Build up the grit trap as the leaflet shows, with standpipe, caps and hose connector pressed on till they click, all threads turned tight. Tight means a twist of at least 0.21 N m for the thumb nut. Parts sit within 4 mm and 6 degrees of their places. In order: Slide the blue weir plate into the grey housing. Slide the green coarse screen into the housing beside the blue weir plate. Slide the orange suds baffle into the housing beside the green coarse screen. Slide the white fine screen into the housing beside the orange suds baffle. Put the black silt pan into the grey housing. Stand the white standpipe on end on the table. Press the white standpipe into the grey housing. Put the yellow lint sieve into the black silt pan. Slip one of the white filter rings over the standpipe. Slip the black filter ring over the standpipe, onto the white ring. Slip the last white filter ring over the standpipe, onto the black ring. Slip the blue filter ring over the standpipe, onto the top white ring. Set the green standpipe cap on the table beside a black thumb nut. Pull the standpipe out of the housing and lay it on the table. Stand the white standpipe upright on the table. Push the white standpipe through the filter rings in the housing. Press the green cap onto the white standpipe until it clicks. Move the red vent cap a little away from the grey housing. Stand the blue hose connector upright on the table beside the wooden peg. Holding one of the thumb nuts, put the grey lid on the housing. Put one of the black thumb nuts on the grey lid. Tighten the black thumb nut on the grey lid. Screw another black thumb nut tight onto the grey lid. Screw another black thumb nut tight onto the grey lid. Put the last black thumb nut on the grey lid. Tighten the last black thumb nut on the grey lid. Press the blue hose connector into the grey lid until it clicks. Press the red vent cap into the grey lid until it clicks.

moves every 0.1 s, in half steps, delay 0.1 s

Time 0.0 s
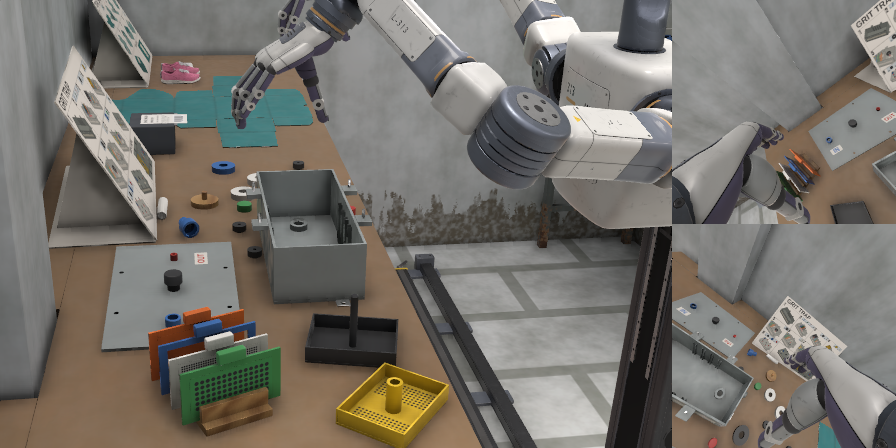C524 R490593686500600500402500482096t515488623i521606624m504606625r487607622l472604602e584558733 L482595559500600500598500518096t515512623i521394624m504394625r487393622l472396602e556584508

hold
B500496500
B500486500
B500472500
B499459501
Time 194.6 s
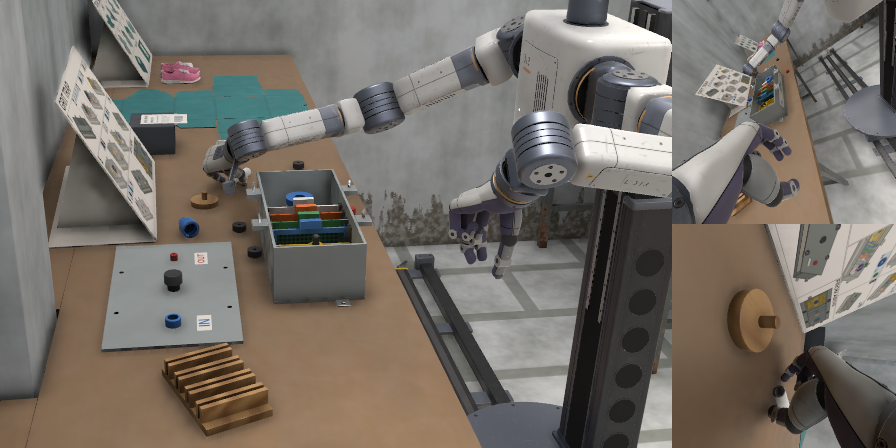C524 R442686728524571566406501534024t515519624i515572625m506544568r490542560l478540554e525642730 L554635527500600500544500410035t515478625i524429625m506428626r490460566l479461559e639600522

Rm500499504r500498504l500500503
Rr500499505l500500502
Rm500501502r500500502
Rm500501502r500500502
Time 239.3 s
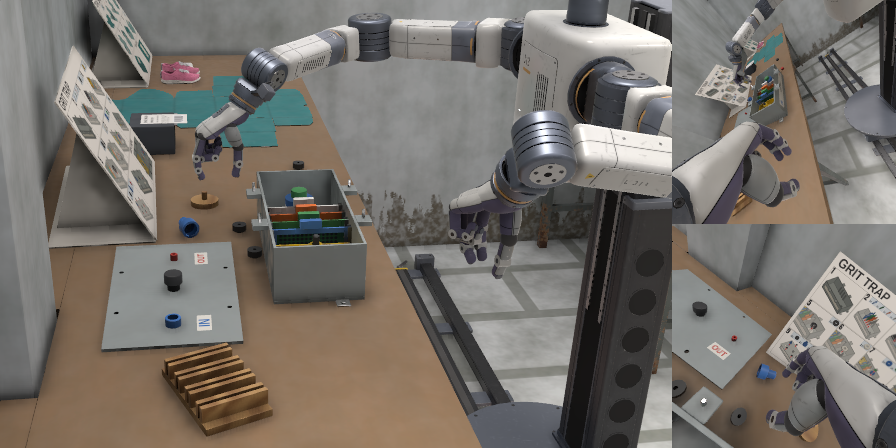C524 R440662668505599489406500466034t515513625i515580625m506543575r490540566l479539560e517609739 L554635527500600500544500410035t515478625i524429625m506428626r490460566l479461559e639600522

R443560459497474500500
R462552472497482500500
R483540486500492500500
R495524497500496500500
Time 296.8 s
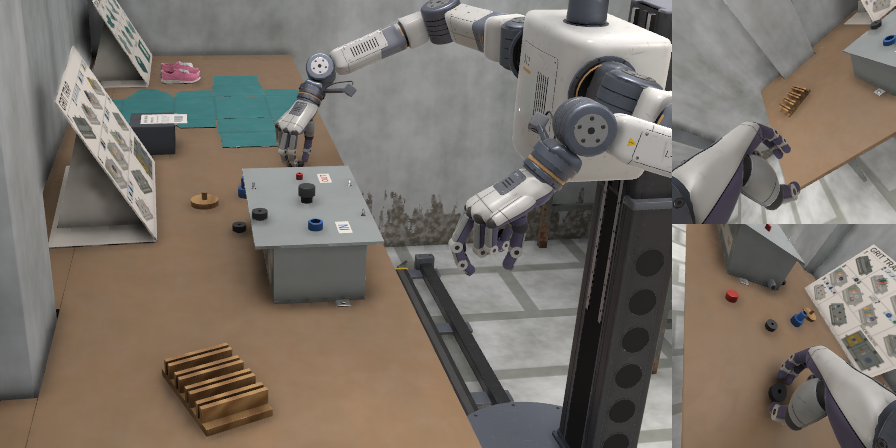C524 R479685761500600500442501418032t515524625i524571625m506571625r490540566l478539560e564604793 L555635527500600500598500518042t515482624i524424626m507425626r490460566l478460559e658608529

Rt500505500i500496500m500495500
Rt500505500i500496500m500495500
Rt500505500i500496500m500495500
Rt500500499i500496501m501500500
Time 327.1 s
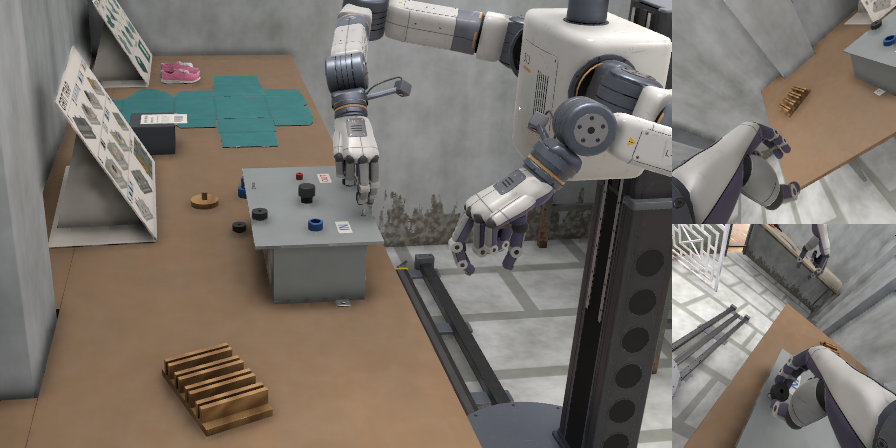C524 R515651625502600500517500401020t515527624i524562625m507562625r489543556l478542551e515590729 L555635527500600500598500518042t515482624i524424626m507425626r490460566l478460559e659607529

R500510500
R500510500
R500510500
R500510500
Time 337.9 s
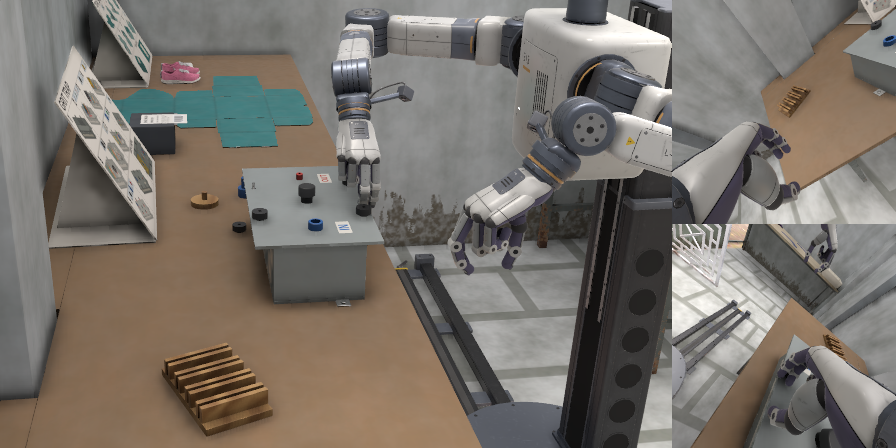C524 R517656637500600500515500401039t515518624i524575625m505569623r490540566l478539560e517602742 L555635528500600500598500518042t515482624i524424626m507425626r490460566l478460559e659607529

R513506454m502510503
R489504457m501508502
R465502469
R466500485m499499499
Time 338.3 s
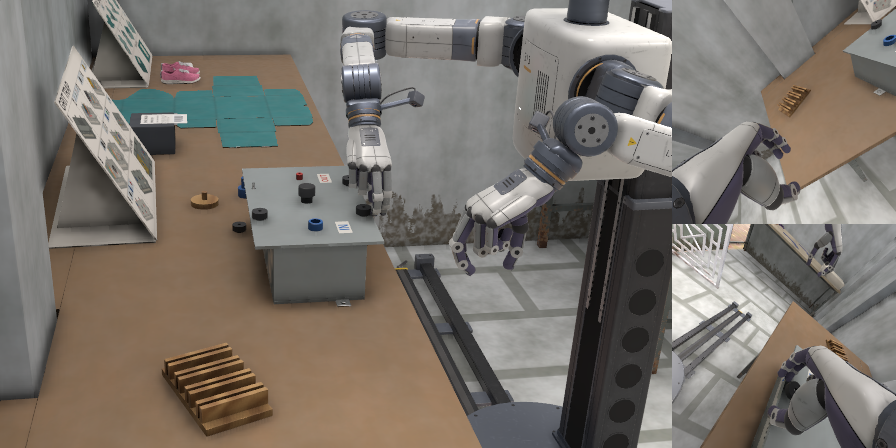C524 R520657629500600500516500401044t515518624i524576625m507578626r490540566l478539560e515603734 L555635527500600500598500518042t515482624i524424626m507425626r490460566l478460559e659607529

R482498494m499497499
Rm499497499
R500500500
Rm500499500
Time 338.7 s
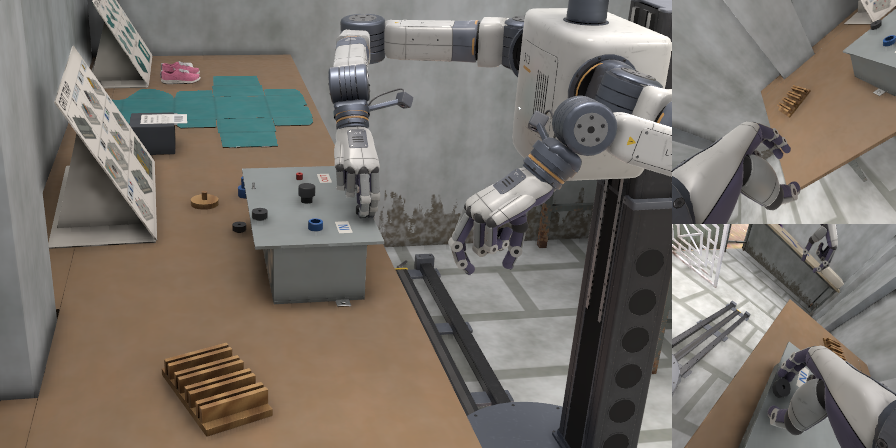C524 R515657627500600500516500401043t515518624i524576625m507577625r490540566l478539560e514604732 L555635527500600500598500518042t515482624i524424626m507425626r490460566l478460559e659607529

R500502497t500504500i500496500m500495500
R502504490498498501500
R501504489i500496500m500495500
Rt500503500i500496500m500495500
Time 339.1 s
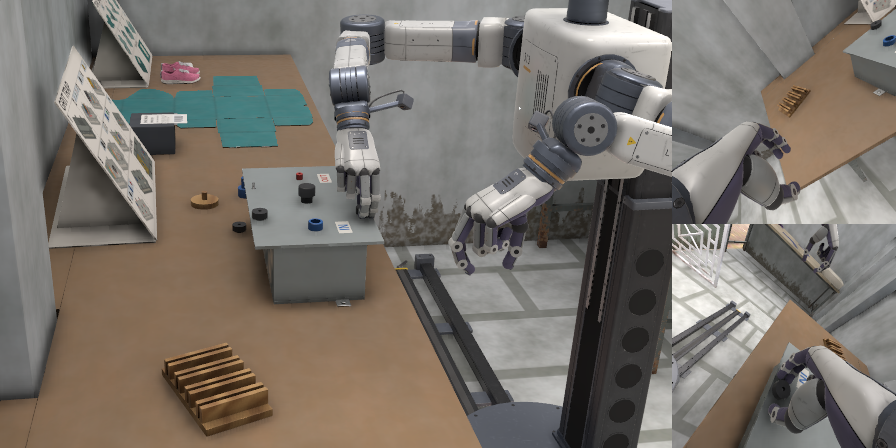C524 R515657626500600500517500401036t515521624i524572625m506572625r490540566l478539560e514604731 L555635527500600500598500518042t515482624i524424626m507425626r490460566l478460559e659607529

R500500497t500503500i500496500m500495500
Rt500503500i500496500m500495500
Rt500503500i500496500m500495500
Rt500503500i500496500m500495500
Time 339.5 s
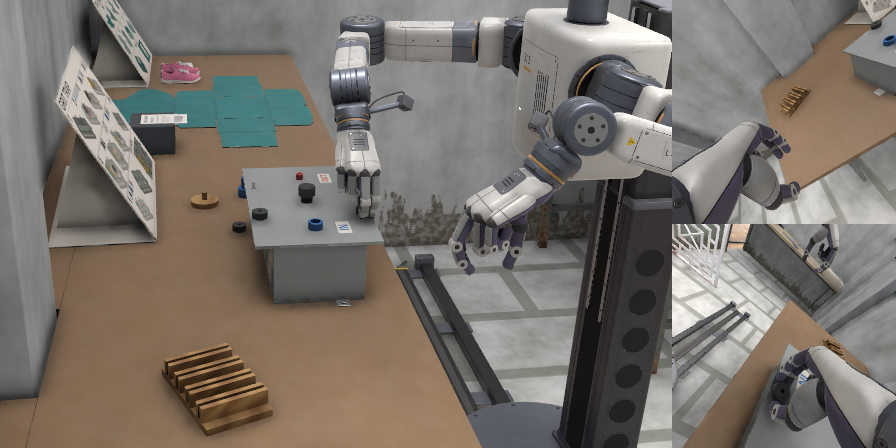C524 R515657625500600500517500401028t515524624i524568625m506566625r490540566l478539560e514604730 L555635527500600500598500518042t515482624i524424626m507425626r490460566l478460559e659607529

Rt500503500i500496500m500499500
Rt500503500i500496500
Rt500499500i500496500
Rt500505499i500498499m500496498
Rt501516495i499493497m499490496r500500498l501501498
Rt502523493i498490496m499488495r500500497
Ri498490497r500500497l501500497
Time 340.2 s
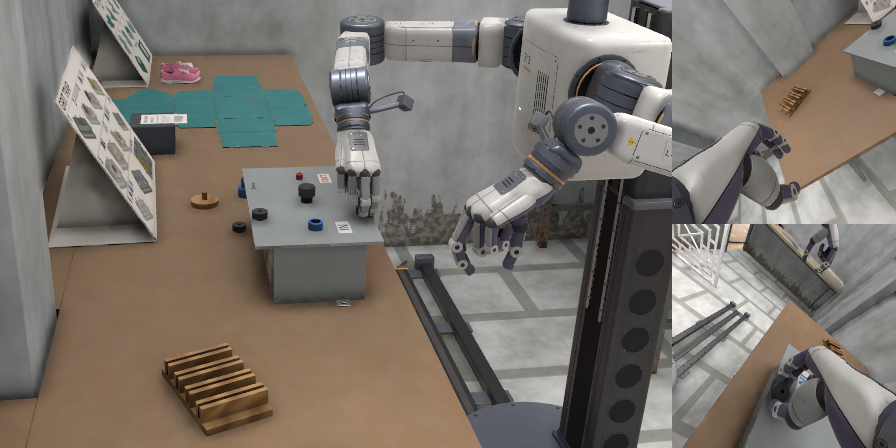C524 R515657625500600500517500401021t515527624i524563625m506563625r490540566l479539559e514604730 L555635527500600500598500518042t515482624i524424626m507425626r490460566l478460559e659607529

Ri498489497r500500497l501500497
Rt502521493m500489496r500500497
R500498500500514500500t502522492i498488496r500500497l500500498
R500498500500536500500t503523492m500488495r500500497l500500498
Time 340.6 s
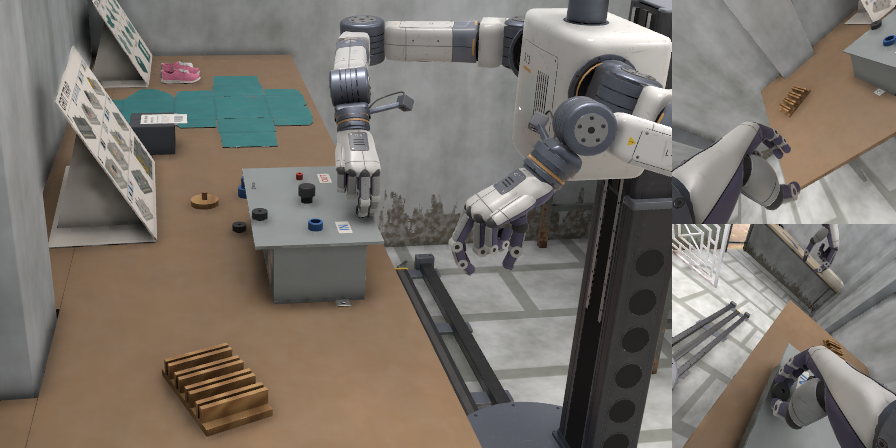C524 R515657625500600500517500401019t515528624i523563625m506563625r490540562l479539556e514604730 L555635527500600500598500518042t515482624i524424626m507425626r490460566l478460559e659607529

R500500500500550500500l500500498
R500500500500556500500t504524492i498488496r500501497l500501498e500472503
R498500501500556500500t505525491m499487494l500501498
R498500501500558500500t506528489i498486495m499485493
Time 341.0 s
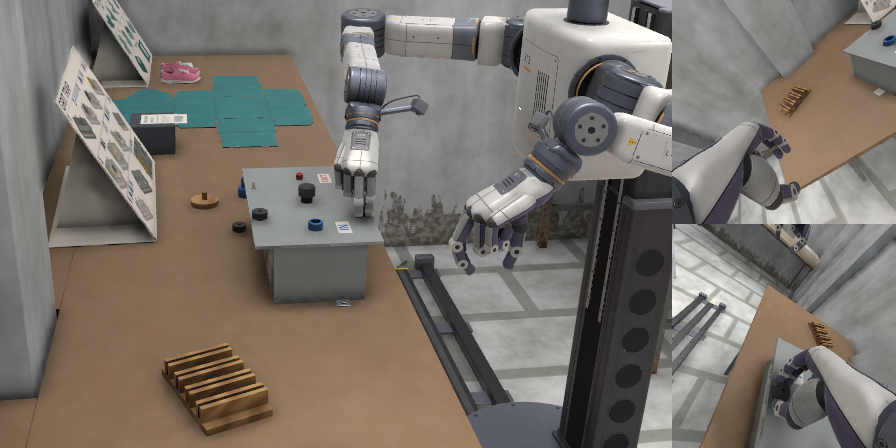C524 R515657625500600500485500401019t513529624i523562625m506563625r490540559l479540553e514600731 L555635527500600500598500518042t515482624i524424626m507425626r490460566l478460559e659607529

R498500501500558500500t508529489m499484493r500501499l500501499
R497498500500556500500i498486495l500501499
R497498500500558500500r499501499
R497498500500558500500
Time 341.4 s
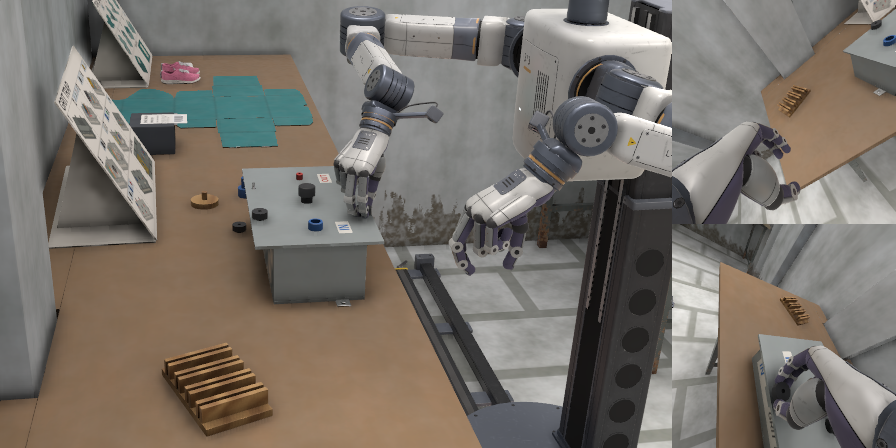C524 R515657625500600500442500418018t510529623i524561625m506563625r490541557l478541551e513600726 L555635527500600500598500518042t515482624i524424626m507425626r490460566l478460559e658607529

R498500501500558500500t512529488r499501499e495500454
R498500501500558500500
R495500504503550500500i497489496m499482492r500502499
R495500504502536499500
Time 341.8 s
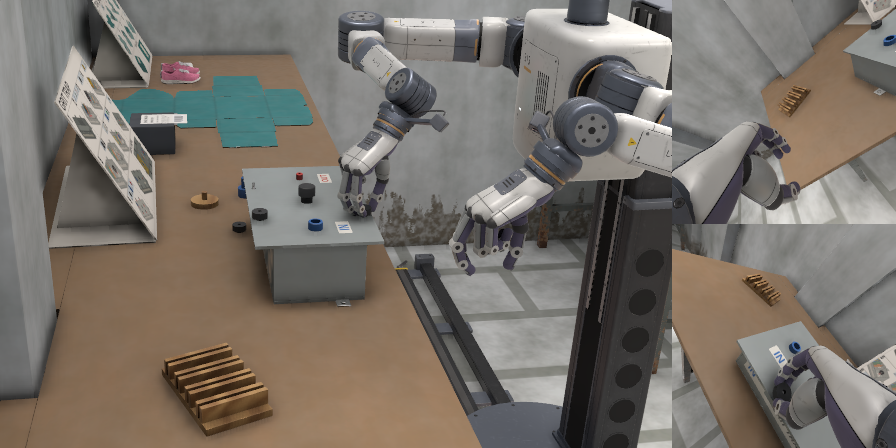C524 R516657624499600499417499444017t512530623i524559624m507565626r490542556l478541551e513601719 L555635527500600500598500518042t515482624i524424626m507425626r490460566l478460559e658607529

R497500505502526499500t510528489i498490496m498481491r500501500
R497500505500522500500
R497500505503520500500e500494479
R495500507502520499500t512529488m498480490
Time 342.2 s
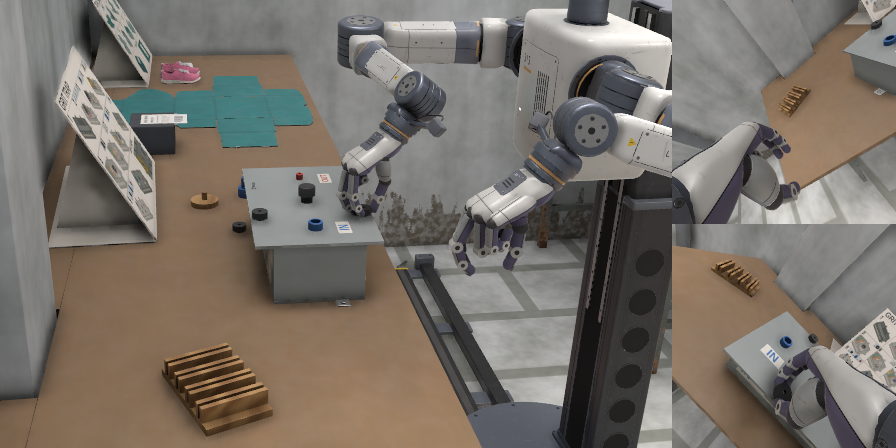C524 R516657624499600499407499463017t512530623i524558624m507565626r490543556l478542551e513602714 L555635527500600500598500518042t515482624i524424626m507425626r490460566l478460559e658607529

R500500503500500500500
hold
R500500503
hold
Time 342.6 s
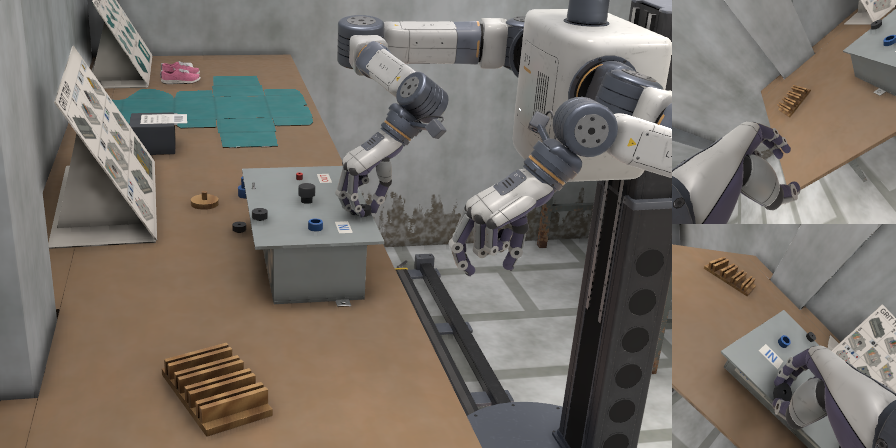C524 R516657624499600499406499465017t513530623i524558624m507565626r490543556l478542551e513601713 L555635527500600500598500518042t515482624i524424626m507425626r490460566l478460559e658607529

hold
Rt512527489i498492497m498481491
Rt506514496i499496498m499490496
Rt499500500i500501500m501500500
Rt499498500i500502500m501502500
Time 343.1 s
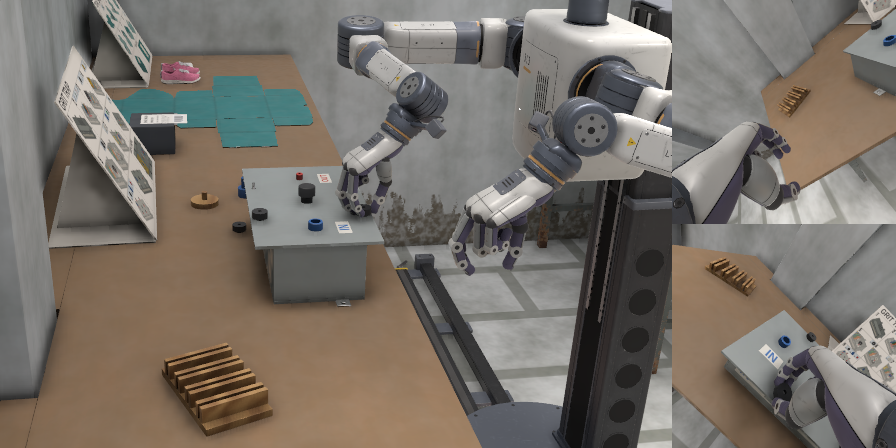C524 R516657624499600499406499465017t514530623i524558624m506565626r490543556l478542551e513601713 L555635527500600500598500518042t515482624i524424626m507425626r490460566l478460559e658607529

Rt500496500i500504500m500504500
Rt501489500i501514500m499511499r500498502l500499501
Rt502489500i500516500r500497504l501497503
Rt502493501i499512501m500505500r500498507l501498505
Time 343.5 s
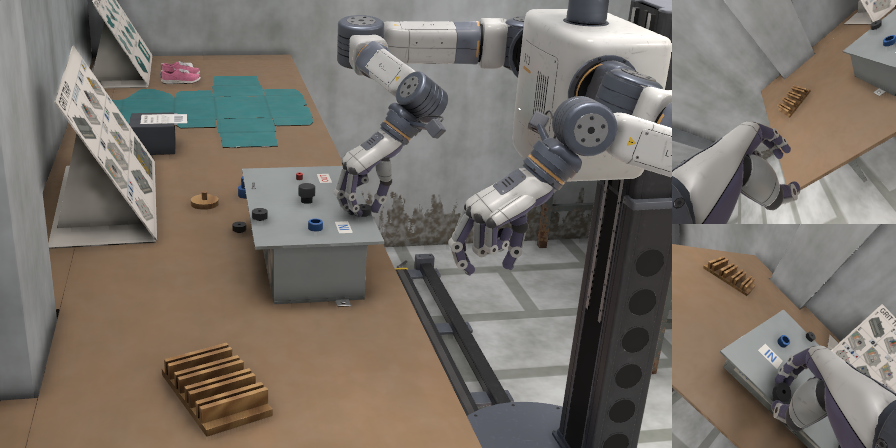C524 R515657624499600499406499465028t513524624i525565624m507571626r490543556l478541551e513601713 L555635527500600500598500518042t515482624i524424626m507425626r490460566l478460559e658607529

Rt501499501i499504501l500499503
Rm500499500r500500503l500500502
R500498500r500500502l500500502
Rr500500502
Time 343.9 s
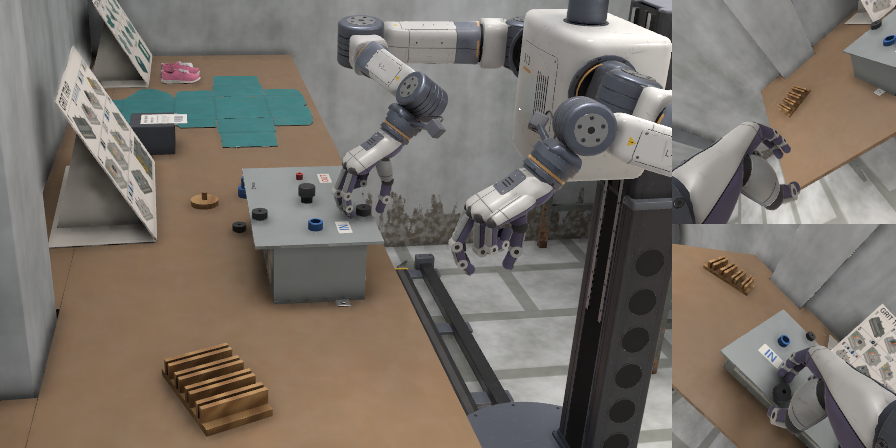C524 R515657624499600499406499465043t515518625i524576625m507576626r490541563l478539556e513601713 L555635527500600500598500518042t515482624i524424626m507425626r490460566l478460559e658607529

Rr500500502l501500502
Rr500500502l501500502
hold
hold
R500484500l500500501
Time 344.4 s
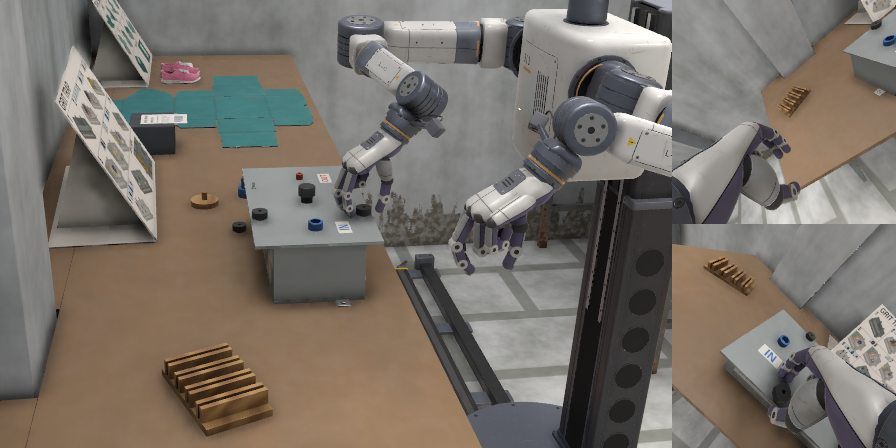C524 R515657624499600500406499465042t515518625i524576625m507576625r490540566l479539559e513601713 L555635527500600500598500518042t515482624i524424626m507425626r490460566l478460559e658607529

R500468500
R500464500
R502468499
R500482500
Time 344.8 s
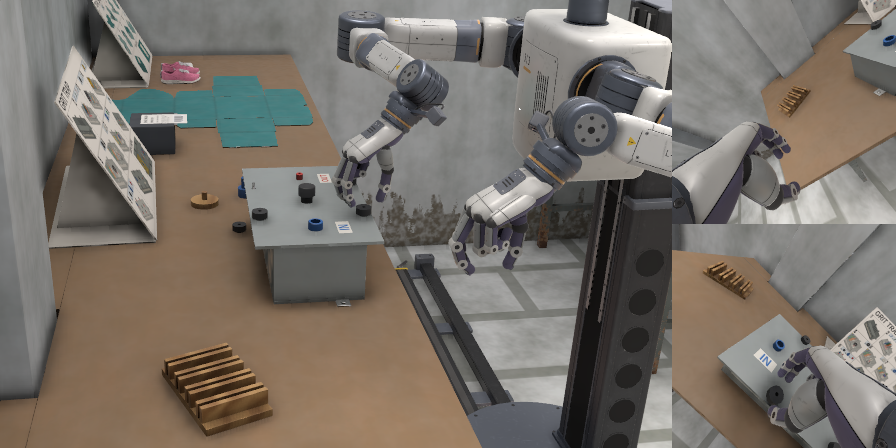C524 R516650624499600499406499465042t515518625i524576625m507576625r490540566l479539560e513598713 L555635527500600500598500518042t515482624i524424626m507425626r490460566l478460559e658607529

R500494500
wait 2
Rt500499500i499501501m500499500
Rt500493501i498509502m499491497
Rt500482501i495519501m498475479
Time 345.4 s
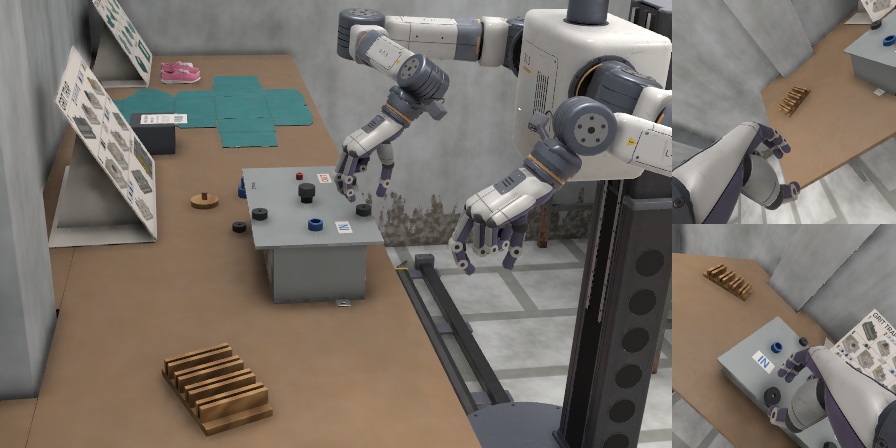C524 R516649624499600500406499465044t515517625i523579627m506573625r490540566l479539560e513597713 L555635527500600500598500518042t515482624i524424626m507425626r490460566l478460559e658607529

Rt500474499i494525498m499470459
Rt501477497i494520496m501479459
Ri496511497m501493476
Rm501500488
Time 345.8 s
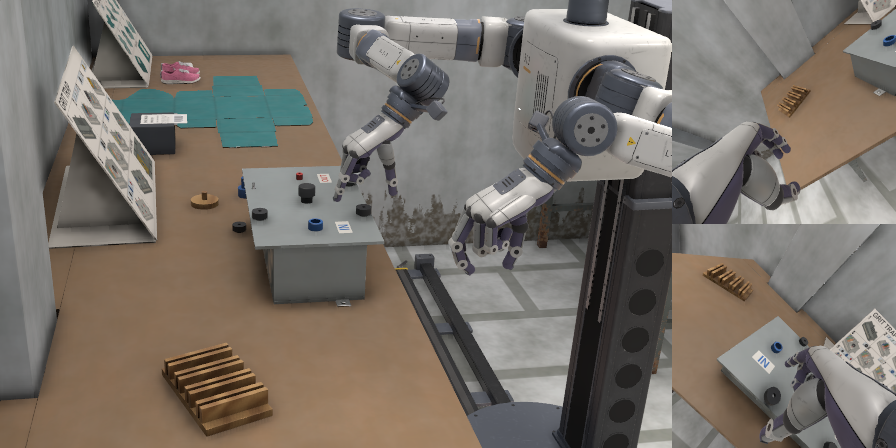C524 R516649624499600500406499465069t515490623i516605624m506543580r490540566l479539560e513597713 L555635527500600500598500518042t515482624i524424626m507425626r490460566l478460559e658607529

Rm501500495
Rm500500496
hold
hold
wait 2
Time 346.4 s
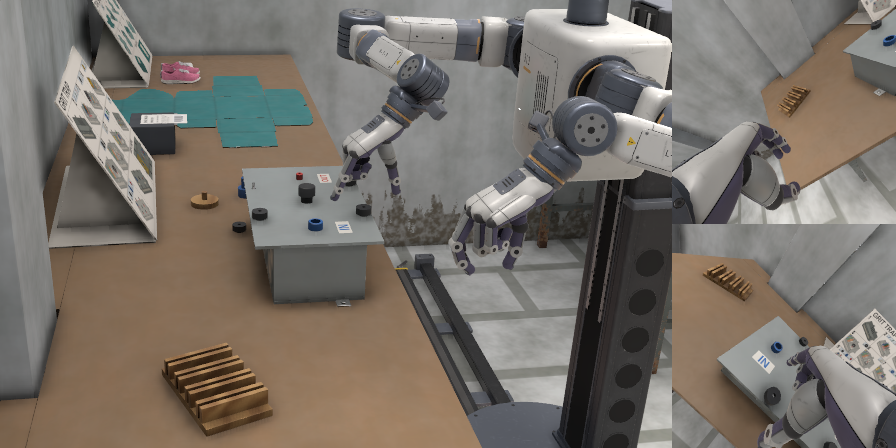C524 R516649624499600500406499465071t515488623i515606624m506543574r490540566l479539560e513597713 L555635527500600500598500518042t515482624i524424626m507425626r490460566l478460559e658607529

R491486505497498500500t500510502i500495502
R478476514495496497500t500518502i500489502
R448484532488494495500i500486501
R424498547483490493500t500511500i500488500e508518601
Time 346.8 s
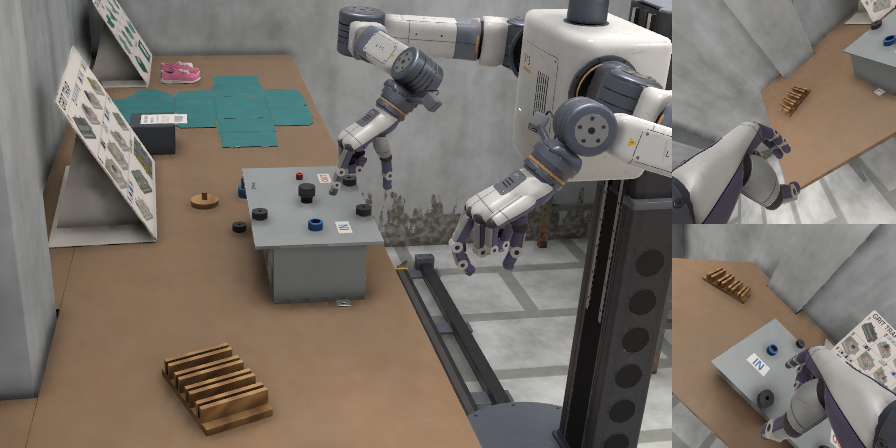C524 R512646626501600497407499463055t516501625i515597626m506543574r490540566l479539560e513597716 L555635527500600500598500518042t515482624i524424626m507425626r490460566l478460559e658607529

R412508554481488490500t499511500i499490500e516526610
R408510556478488490500t499512500i499488500e522526600
R409510554478488490500t500505500i500488500e526528588
R409508554479488491500t500503500i500496500e526522573
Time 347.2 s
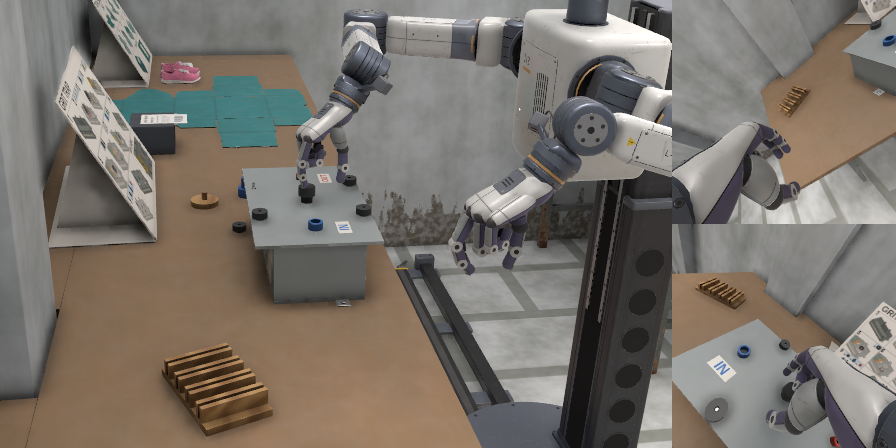C524 R491648638510598481411500455032t515515625i515580626m506543574r490540566l479539560e517603742 L555635527500600500598500518042t515482624i524424626m507425626r490460566l478460559e658607529

R411510556481488490500t500502500i500497500
R409510554480490489500i500498500
R408508553480490489500t500501499i500495499
R409510554481488487500t501512498i501485498m500500498r500500498l500501498
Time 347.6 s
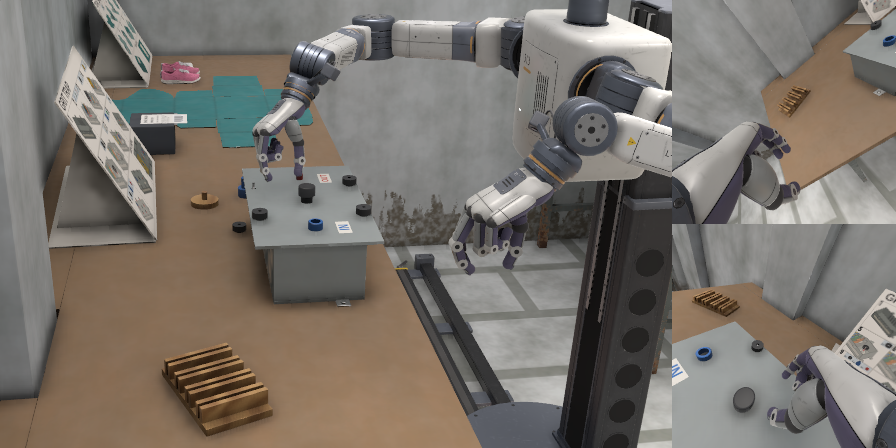C524 R472650649520593468415500447028t515517625i515576625m506543574r490540566l479539560e521608752 L555635527500600500598500518042t515482624i524424626m507425626r490460566l478460559e658607529

R409512554481488487500t500501500i501500500m500501500r500499500l501500500
R410512551482488489500t500498500i500504500m500500501r500500501
R411514550484488487500r500500501l500500501
R416520549484488487500i499503500
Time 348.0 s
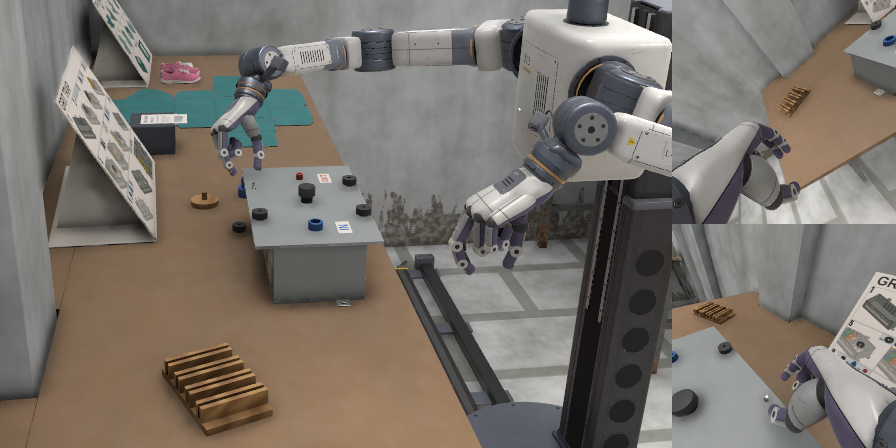C524 R453652661532585459420501440027t515518624i515576625m506543575r490540566l479539560e520615747 L555635527500600500598500518042t515482624i524424626m507425626r490460566l478460559e658607529

R433538539487490490500
R451554529490494495500
R475564517496498498500
R488562508499500498500
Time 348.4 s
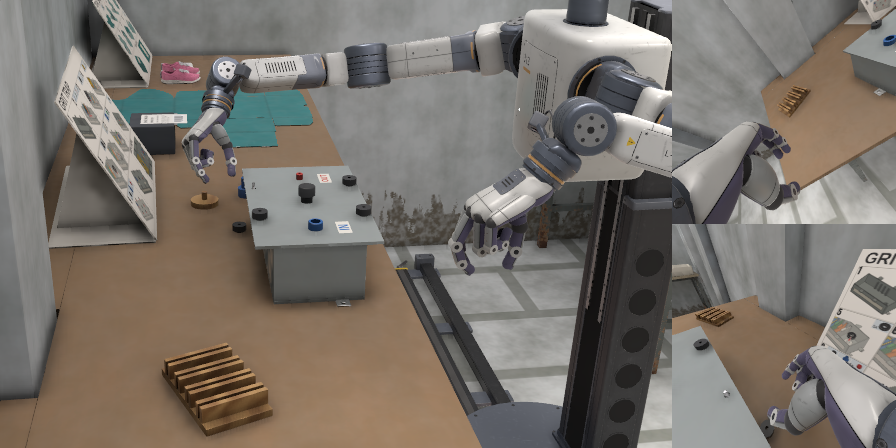C524 R443660667539580454424500436028t515517624i515577625m506543575r490540566l478539560e518619736 L555635527500600500598500518042t515482624i524424626m507425626r490460566l478460559e658607529

R497550503
R498538501
R500522500
hold
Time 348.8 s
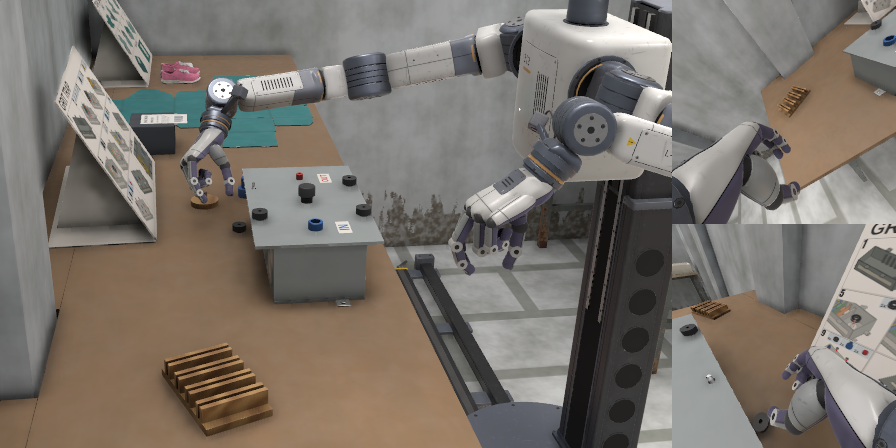C524 R442670667540580454424501436028t515517624i515577625m506543575r490540566l478539560e518624731 L555635527500600500598500518042t515482624i524424626m507425626r490460566l478460559e658607529

hold
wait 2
R513514502e507506520
R527528503e514514538
R538542507500498500500
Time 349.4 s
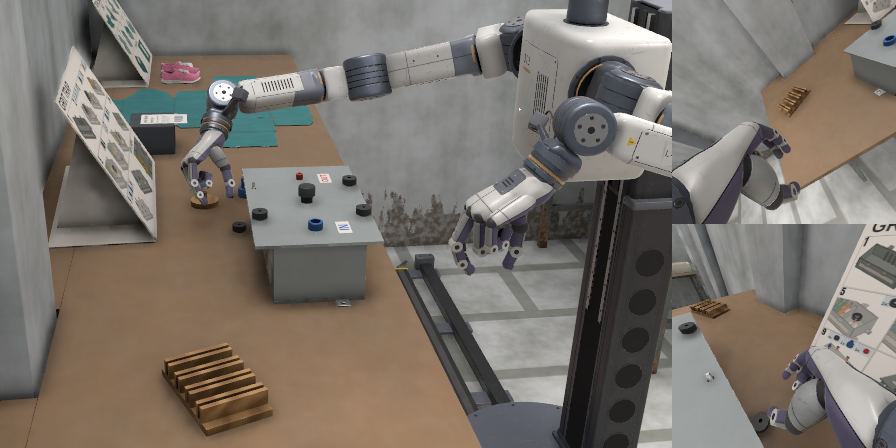C524 R444672667539580454423501436028t515517624i515577625m506543575r490540566l478539560e519626735 L555635527500600500598500518042t515482624i524424626m507425626r490460566l478460559e659607529

R542546506
R535546501
R524542498500500503500
R513534494
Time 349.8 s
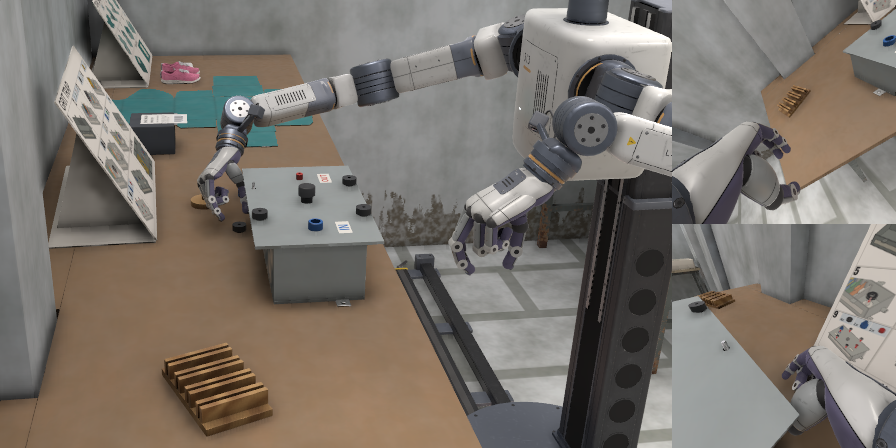C524 R451680668539580455424501435028t515517624i515577625m506543575r490540566l478539560e523631740 L555635527500600500598500518042t515482624i524424626m507425626r490460566l478460559e659607529

R506524495500500500500
R503514497
R502504499
hold
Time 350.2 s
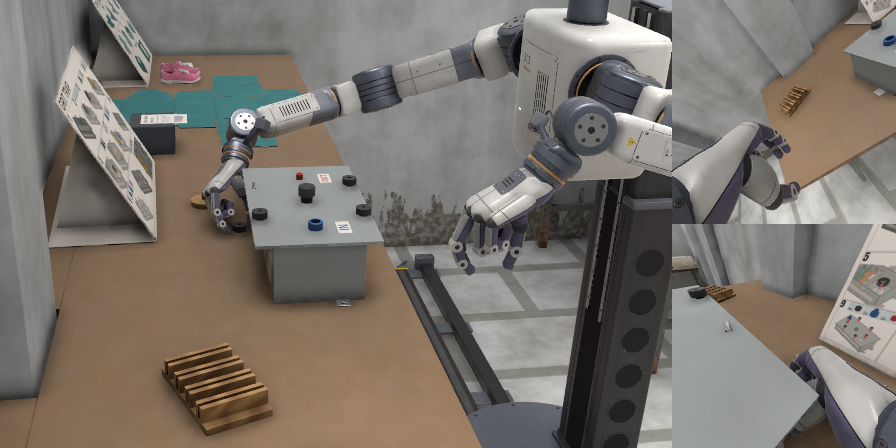C524 R453686667539580455424500435028t515517624i515577625m506543575r490540566l478539560e524634741 L555635527500600500598500518042t515482624i524424626m507425626r490460566l478460559e659607529

hold
Rt500505500i500496500
hold
Ri500496500
Rt500504500i500496500
Ri500496500
